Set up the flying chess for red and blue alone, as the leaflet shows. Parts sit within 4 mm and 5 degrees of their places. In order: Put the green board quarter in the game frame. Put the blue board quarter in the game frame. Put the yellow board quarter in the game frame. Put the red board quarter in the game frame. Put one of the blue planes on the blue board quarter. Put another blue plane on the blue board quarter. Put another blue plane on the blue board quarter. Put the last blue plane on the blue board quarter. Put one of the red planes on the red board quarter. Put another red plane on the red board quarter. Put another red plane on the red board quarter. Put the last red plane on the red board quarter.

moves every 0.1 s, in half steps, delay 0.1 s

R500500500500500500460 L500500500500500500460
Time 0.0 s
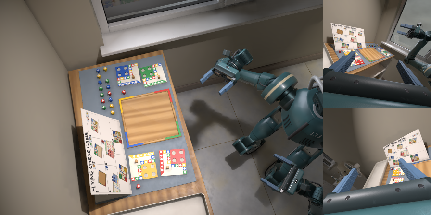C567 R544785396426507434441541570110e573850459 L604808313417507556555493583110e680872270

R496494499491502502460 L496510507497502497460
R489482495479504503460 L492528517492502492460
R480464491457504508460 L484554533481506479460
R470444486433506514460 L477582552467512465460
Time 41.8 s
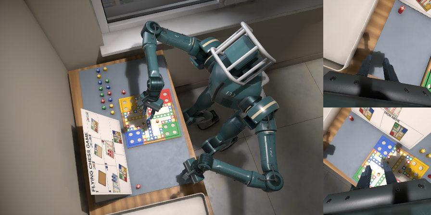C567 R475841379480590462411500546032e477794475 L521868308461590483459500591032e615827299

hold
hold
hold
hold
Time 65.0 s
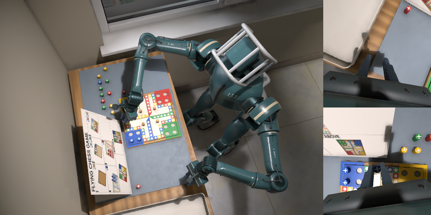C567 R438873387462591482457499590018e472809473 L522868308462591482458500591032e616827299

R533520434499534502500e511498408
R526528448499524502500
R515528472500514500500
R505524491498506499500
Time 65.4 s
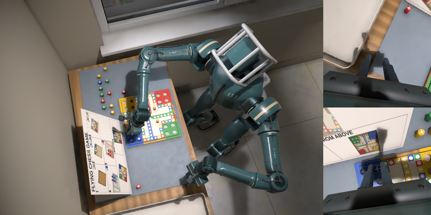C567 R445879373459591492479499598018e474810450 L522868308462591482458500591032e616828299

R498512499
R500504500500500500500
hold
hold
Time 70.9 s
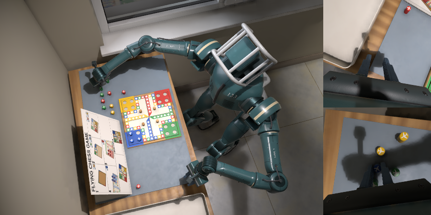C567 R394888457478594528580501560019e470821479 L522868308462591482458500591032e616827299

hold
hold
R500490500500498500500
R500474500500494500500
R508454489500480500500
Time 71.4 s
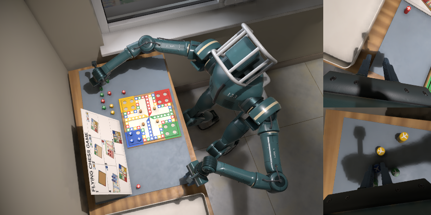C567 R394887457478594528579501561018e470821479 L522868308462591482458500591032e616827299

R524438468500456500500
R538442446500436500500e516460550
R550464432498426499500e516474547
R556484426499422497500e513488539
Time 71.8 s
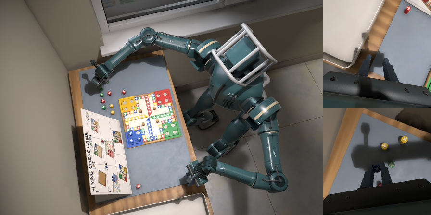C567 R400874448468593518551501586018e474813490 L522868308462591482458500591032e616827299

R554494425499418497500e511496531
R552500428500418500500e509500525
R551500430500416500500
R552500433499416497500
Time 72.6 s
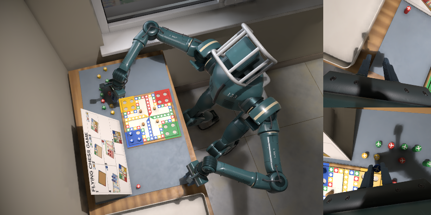C567 R424873417474594476432501574018e475815495 L522868308462591482458500591032e616827299

R550500436500414500500e490502472
R552500437500416500500e488506464
R554500434498416499500e486506454
R555500432498416499500
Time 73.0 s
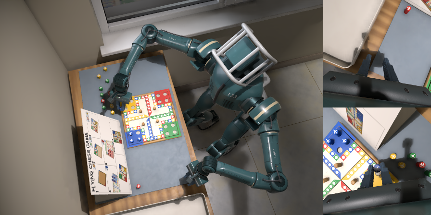C567 R434873404491594466403500525018e473815490 L522868308462591482458500591032e616827299

R555500432500418500500
R558502429500418500500
R560506426500420500500
R555516432499430502500
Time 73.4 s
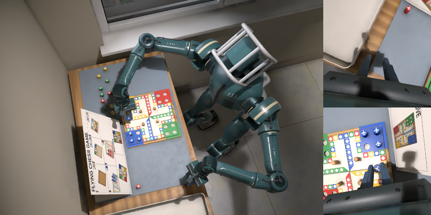C567 R448873387516593468410501456018e470818470 L522868308462591482458500591032e616827299

R545526442497442501500
R532532462498460499500
R514530483500478500500
R503520495500490500500
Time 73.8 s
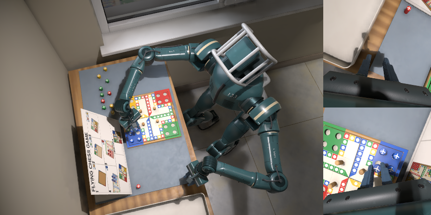C567 R457879376527593476433500426018e470822458 L522868308462591482458500591032e616827299

R500508500
hold
hold
hold
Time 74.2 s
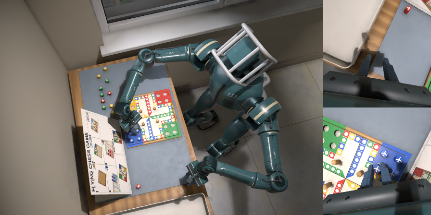C567 R457881376528593477435500424018e470823458 L522868308462591482458500591032e616827299

R500504500
R498508499
R498512499499500502500
R501514498
R500514500
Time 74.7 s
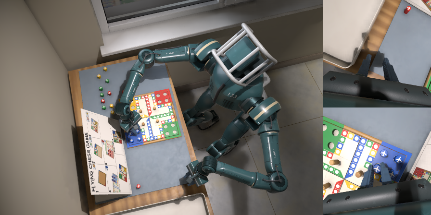C567 R457883375527593476435499424018e470824458 L522868308462591482458500591032e616827299

R500514500500502500500
R500510500
R500506500
R500504500
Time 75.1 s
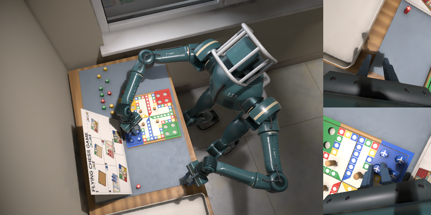C567 R457885375527593476434499424018e470825458 L522868308462591482458500591032e616827299

hold
hold
R500502500500500500511
hold
hold
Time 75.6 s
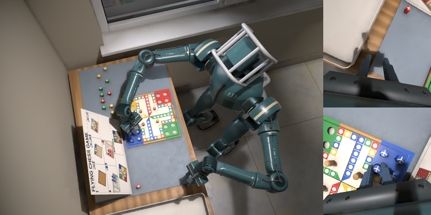C567 R457886375527593476434499424025e470825458 L522868308462591482458500591032e616827299

hold
R500490500e500490500
R500476500e500482500
R500454500500512500500e500474509
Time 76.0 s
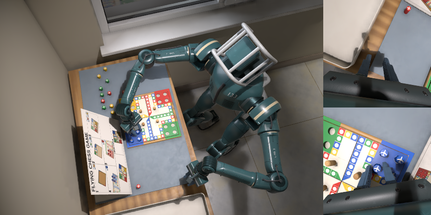C567 R457884375527593476434499424029e470824458 L522868308461590482458500591032e617827299

R501430498499532497500e500466525
R499412497496548495500e501458537
R498406499493556496500e502454542
R498410499493560496500e506452540
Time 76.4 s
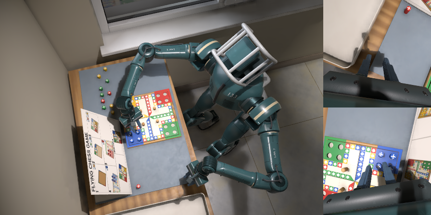C567 R457866375519592465414499450029e471814465 L522868308461591482458500591032e617827299

R498412499493560496500
R498418499495554497500
R498426499496546498500
R500442500496532498500
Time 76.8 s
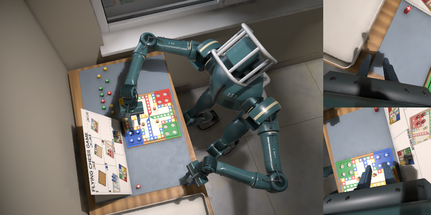C567 R456847375505590457401500488029e473805471 L522868308461591482458500591032e616827299

R499460502497518501500
R497480501498508499500
R500494500500504500500
hold
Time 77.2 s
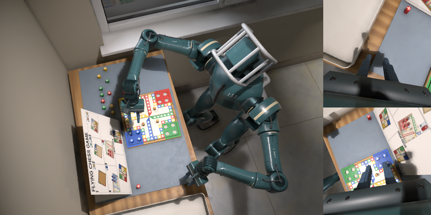C567 R456842375501589455400500497029e474802472 L522868308461591482458500591032e616827299

R501500498
hold
B499498496
B498492485
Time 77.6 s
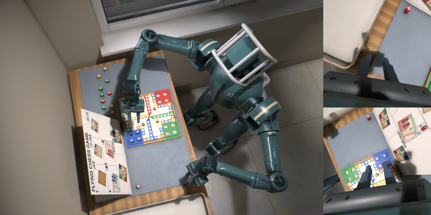C567 R456842375501589455400500498029e474802472 L522868308461591482458500591032e616827299

B497484471
B495477457
B493473448
B492471443
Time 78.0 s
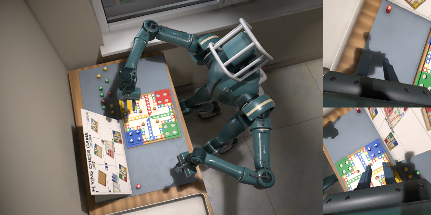C567 R448842396496589455400500508029e475802487 L507868323460591486467500595032e603828303

B492470443
B493473448
B494478456
B496485469
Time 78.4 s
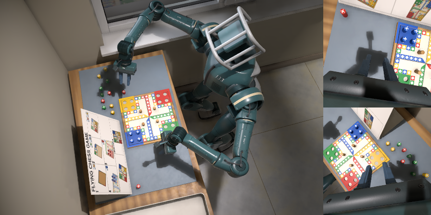C567 R440842436488589456403500526029e484802525 L484868354458591493485500599032e572827318

B498492484
hold
hold
hold
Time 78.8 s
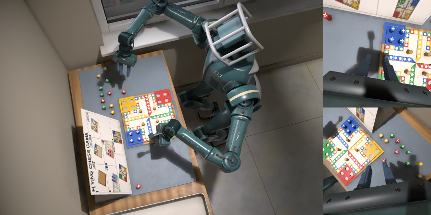C567 R439842442487589457404500529029e486802530 L481868358458591495488500599032e568827321

hold
R498502500500502500500
R488510498500512500500
R474522497500524500500
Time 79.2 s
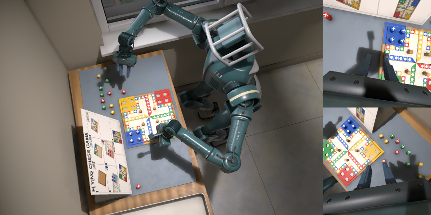C567 R439842442486589457405500530029e486802529 L481868358458591495488500599032e568827321

R454538496500548502500
R440550495498570502500
R436554495498582502500
R438554497500590502500
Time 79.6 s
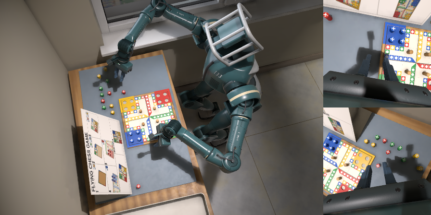C567 R426853441467589468431500572029e484802523 L481868358458591495488500599032e568827321

R442554496499592504500
R446554496499590504500e489498413
R449560499499590504500
R456564498501588504500
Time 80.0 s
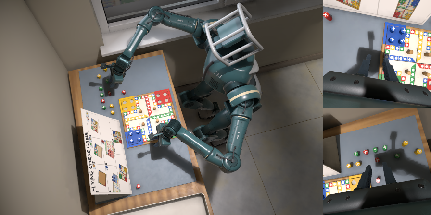C567 R416863440454589492484500599029e482801510 L481868358458591495488500599032e568828321

R468568498501576504500
R480562498501558504500
R492548501502536502500
R498532500500518502500
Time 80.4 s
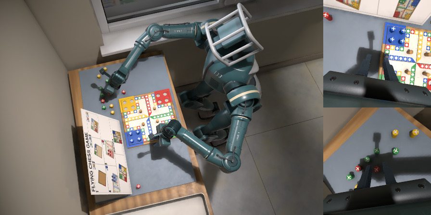C567 R410879440455588518536500593029e480812487 L481868358458591495488500599032e568828321

R500514502
hold
R500500500500500500500
hold
R500500498
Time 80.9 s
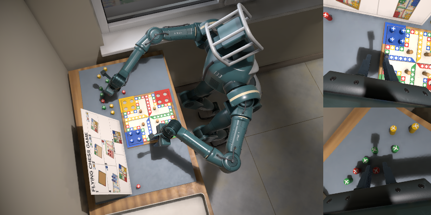C567 R410881440455587519539500592029e480813487 L481868358458591495488500599032e568828321

R501504492
R502512486
R502524488500498500500
R501530496
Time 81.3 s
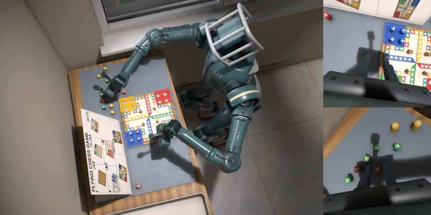C567 R410883438455588519539500592029e480815485 L481868358458591495488500599032e568828321

R500526498
R500516498
R500508500
hold
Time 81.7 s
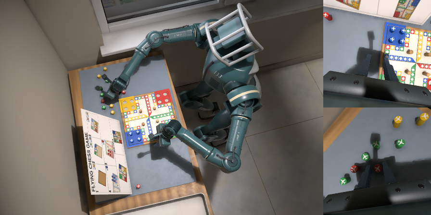C567 R410887438455588518539500592029e480818484 L481868358458591495488500599032e568828321

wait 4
R500500498
hold
hold
hold
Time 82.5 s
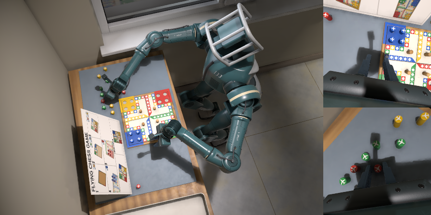C567 R410888438455588518539500592029e480818484 L481868358458591495488500599032e568828321

R500500500500500500471 L500500500500500500497
hold
hold
hold
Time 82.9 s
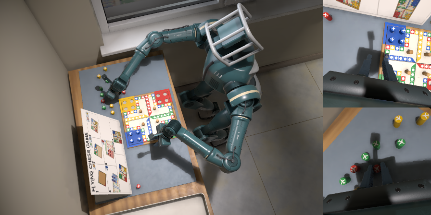C567 R410888438455588518539500592019e480818484 L481868358458591495488500599029e568828321

hold
hold
R500492498 L497500491
R500476498500496500500 L492502478500502500500
R513458498500480498500 L482508454500506500500
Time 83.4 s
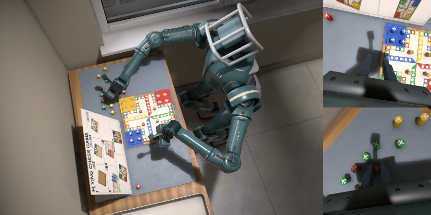C567 R410885437455587518537500593019e480816484 L480868356458591495489500599029e569828321

R534446494498456498500 L471512426500512500500
R553448489498436498500 L464512406500516502500
R568466486500426498500e505450584 L463512400500518502500
R574482483500422498500 L462514396498520500500
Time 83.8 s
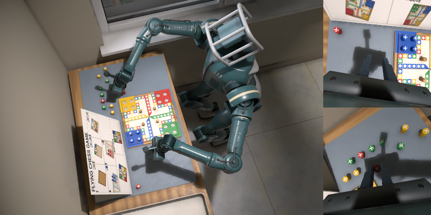C567 R421875435452588497494500600019e480804501 L473871337458591500500500600029e570829320

R574494483500422498500 L460514397498520500500
R572500485500420498500 L460516397498520502500
R572502485498418498500 L460518397498520502500
R570502484498418498500e505514554 L464520406498516502500
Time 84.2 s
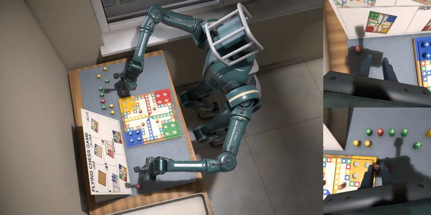C567 R435873432460588473445500583019e481803513 L465874317458591506514500599029e564831322

R570502486500418498500 L470522421498512502500
R570500484500418500500 L479524445498508502500
R570502486498418498500 L489524474
R569502488498418498500 L496518491
